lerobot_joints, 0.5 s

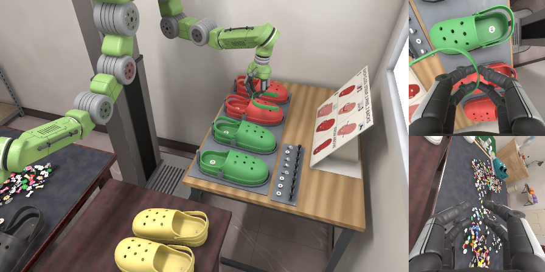R joints 91 22 36 51 -11 -76 92, -47 -889 257, -49 -65 -57, -72 -7 69, 21, tips 18 -19 147, 18 19 147, -18 19 147, -18 -19 147. L joints -20 7 73 27 62 -146 64, 523 24 195, -10 -2 -100, -96 26 9, 0, tips 18 7 146, 18 -8 145, -18 -7 146, -18 7 146. Torso joints 730. Base. Camera 706 -1046 898, -27 70 -66, 94 34 -3
{"right_j1.pos": 90.5, "right_j2.pos": 22.2, "right_j3.pos": 35.9, "right_j4.pos": 51.2, "right_j5.pos": -11.2, "right_j6.pos": -75.9, "right_j7.pos": 92.1, "right_grip.pos": 17, "right_thumb_x.pos": 18.4, "right_thumb_y.pos": -18.6, "right_thumb_z.pos": 146.9, "right_index_x.pos": 18.4, "right_index_y.pos": 18.9, "right_index_z.pos": 146.8, "right_middle_x.pos": -18.4, "right_middle_y.pos": 18.9, "right_middle_z.pos": 146.8, "right_ring_x.pos": -18.4, "right_ring_y.pos": -18.9, "right_ring_z.pos": 146.8, "left_j1.pos": -19.8, "left_j2.pos": 7.3, "left_j3.pos": 73.1, "left_j4.pos": 26.7, "left_j5.pos": 61.9, "left_j6.pos": -146.4, "left_j7.pos": 64.5, "left_grip.pos": 0, "left_thumb_x.pos": 18.2, "left_thumb_y.pos": 6.8, "left_thumb_z.pos": 145.5, "left_index_x.pos": 18.4, "left_index_y.pos": -8.0, "left_index_z.pos": 145.4, "left_middle_x.pos": -18.4, "left_middle_y.pos": -7.4, "left_middle_z.pos": 146.2, "left_ring_x.pos": -18.4, "left_ring_y.pos": 7.4, "left_ring_z.pos": 146.2, "t1.pos": 729.5, "forward.pos": 0.0, "left.pos": 0.0, "turn_left.pos": 0.0}

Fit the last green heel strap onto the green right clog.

{"right_j1.pos": 90.5, "right_j2.pos": 22.1, "right_j3.pos": 36.5, "right_j4.pos": 51.0, "right_j5.pos": -11.1, "right_j6.pos": -76.1, "right_j7.pos": 92.1, "right_grip.pos": 17, "right_thumb_x.pos": 18.4, "right_thumb_y.pos": -18.4, "right_thumb_z.pos": 146.5, "right_index_x.pos": 18.4, "right_index_y.pos": 19.2, "right_index_z.pos": 146.8, "right_middle_x.pos": -18.4, "right_middle_y.pos": 19.2, "right_middle_z.pos": 146.8, "right_ring_x.pos": -18.4, "right_ring_y.pos": -19.2, "right_ring_z.pos": 146.8, "left_j1.pos": -36.8, "left_j2.pos": 14.2, "left_j3.pos": 69.8, "left_j4.pos": 19.7, "left_j5.pos": 62.2, "left_j6.pos": -142.1, "left_j7.pos": 75.9, "left_grip.pos": 0, "left_thumb_x.pos": 17.4, "left_thumb_y.pos": -12.3, "left_thumb_z.pos": 134.5, "left_index_x.pos": 19.4, "left_index_y.pos": 20.8, "left_index_z.pos": 126.6, "left_middle_x.pos": -17.4, "left_middle_y.pos": 22.6, "left_middle_z.pos": 128.2, "left_ring_x.pos": -17.4, "left_ring_y.pos": -23.5, "left_ring_z.pos": 127.2, "t1.pos": 727.8, "forward.pos": 0.0, "left.pos": 0.0, "turn_left.pos": 0.0}
